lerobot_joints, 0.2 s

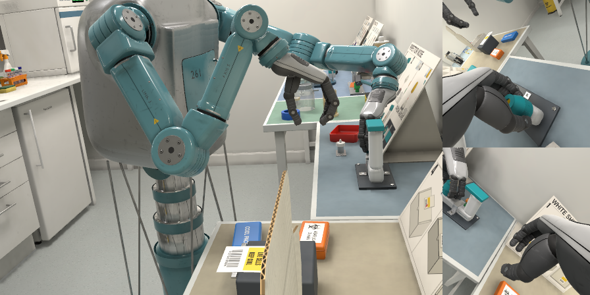R joints 37 20 -15 131 26 -115 23, 456 -194 211, 0 0 -100, 99 17 0, 35, tips 15 22 124, 24 72 125, 6 72 125. L joints 69 15 -61 52 92 -78 -77, 547 77 71, 0 0 -100, 22 98 0, 35, tips 15 -22 125, 24 -72 125, 6 -72 126. Torso joints 316. Base. Camera 670 -1121 450, -39 87 -29, 92 38 -11
{"right_j1.pos": 37.1, "right_j2.pos": 20.4, "right_j3.pos": -15.2, "right_j4.pos": 131.1, "right_j5.pos": 25.9, "right_j6.pos": -114.6, "right_j7.pos": 22.7, "right_grip.pos": 37, "right_thumb_x.pos": 15.2, "right_thumb_y.pos": 21.6, "right_thumb_z.pos": 124.1, "right_index_x.pos": 23.6, "right_index_y.pos": 71.9, "right_index_z.pos": 125.2, "right_middle_x.pos": 6.1, "right_middle_y.pos": 72.0, "right_middle_z.pos": 124.9, "left_j1.pos": 68.8, "left_j2.pos": 15.3, "left_j3.pos": -60.7, "left_j4.pos": 52.2, "left_j5.pos": 92.3, "left_j6.pos": -78.4, "left_j7.pos": -76.7, "left_grip.pos": 36, "left_thumb_x.pos": 15.4, "left_thumb_y.pos": -22.4, "left_thumb_z.pos": 124.7, "left_index_x.pos": 23.9, "left_index_y.pos": -72.4, "left_index_z.pos": 125.1, "left_middle_x.pos": 6.4, "left_middle_y.pos": -71.9, "left_middle_z.pos": 125.6, "t1.pos": 316.2, "forward.pos": 0.0, "left.pos": 0.0, "turn_left.pos": 0.0}

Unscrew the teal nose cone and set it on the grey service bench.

{"right_j1.pos": 37.0, "right_j2.pos": 20.4, "right_j3.pos": -15.1, "right_j4.pos": 131.1, "right_j5.pos": 26.0, "right_j6.pos": -114.6, "right_j7.pos": 22.6, "right_grip.pos": 37, "right_thumb_x.pos": 15.3, "right_thumb_y.pos": 21.2, "right_thumb_z.pos": 124.1, "right_index_x.pos": 23.6, "right_index_y.pos": 72.1, "right_index_z.pos": 125.2, "right_middle_x.pos": 6.0, "right_middle_y.pos": 72.2, "right_middle_z.pos": 124.9, "left_j1.pos": 69.0, "left_j2.pos": 15.1, "left_j3.pos": -60.9, "left_j4.pos": 51.9, "left_j5.pos": 92.1, "left_j6.pos": -78.4, "left_j7.pos": -76.8, "left_grip.pos": 20, "left_thumb_x.pos": 15.4, "left_thumb_y.pos": -30.4, "left_thumb_z.pos": 122.7, "left_index_x.pos": 23.8, "left_index_y.pos": -69.3, "left_index_z.pos": 124.1, "left_middle_x.pos": 6.4, "left_middle_y.pos": -67.9, "left_middle_z.pos": 123.6, "t1.pos": 316.2, "forward.pos": -0.1, "left.pos": 0.2, "turn_left.pos": 0.0}
